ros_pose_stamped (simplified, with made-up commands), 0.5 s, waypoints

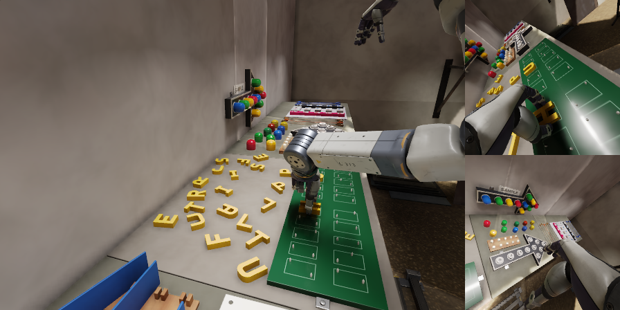R 516 58 461, 0 0 -100, 100 0 0, 96, tips 15 -12 123, 21 106 124, 4 106 125, -13 107 122, -28 104 102. L 217 430 27, -1 0 -100, -82 57 0, 34, tips 15 -22 124, 23 -71 125, 6 -71 124, -10 -43 56, -22 -42 51. Base. Camera -345 784 413, 91 -22 -34, -25 -97 -3
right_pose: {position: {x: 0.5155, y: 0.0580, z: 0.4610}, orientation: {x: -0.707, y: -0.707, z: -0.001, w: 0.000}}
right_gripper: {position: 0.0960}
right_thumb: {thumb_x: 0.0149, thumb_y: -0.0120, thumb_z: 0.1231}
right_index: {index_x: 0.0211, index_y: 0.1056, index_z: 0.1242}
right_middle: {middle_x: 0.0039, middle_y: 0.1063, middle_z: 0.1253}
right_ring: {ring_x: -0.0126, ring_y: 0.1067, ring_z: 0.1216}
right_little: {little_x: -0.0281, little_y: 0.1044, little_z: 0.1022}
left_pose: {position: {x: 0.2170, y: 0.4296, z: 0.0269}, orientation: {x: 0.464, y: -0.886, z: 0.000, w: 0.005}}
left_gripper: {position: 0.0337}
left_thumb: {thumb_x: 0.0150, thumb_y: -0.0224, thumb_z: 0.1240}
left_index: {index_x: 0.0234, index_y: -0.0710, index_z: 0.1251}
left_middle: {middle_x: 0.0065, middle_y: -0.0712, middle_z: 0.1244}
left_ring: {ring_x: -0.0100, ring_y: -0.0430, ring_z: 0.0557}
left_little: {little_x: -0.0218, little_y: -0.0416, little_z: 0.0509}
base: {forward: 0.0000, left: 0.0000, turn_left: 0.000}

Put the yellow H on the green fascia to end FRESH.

right_pose: {position: {x: 0.5165, y: 0.0593, z: 0.4607}, orientation: {x: -0.707, y: -0.707, z: 0.000, w: 0.000}}
left_pose: {position: {x: 0.2162, y: 0.4302, z: 0.0254}, orientation: {x: 0.465, y: -0.886, z: 0.000, w: 0.008}}
left_gripper: {position: 0.0433}
left_thumb: {thumb_x: 0.0150, thumb_y: -0.0164, thumb_z: 0.1239}
left_index: {index_x: 0.0235, index_y: -0.0764, index_z: 0.1252}
left_middle: {middle_x: 0.0065, middle_y: -0.0770, middle_z: 0.1245}
left_ring: {ring_x: -0.0103, ring_y: -0.0425, ring_z: 0.0558}
left_little: {little_x: -0.0214, little_y: -0.0416, little_z: 0.0509}
base: {forward: 0.0001, left: 0.0000, turn_left: 0.000}
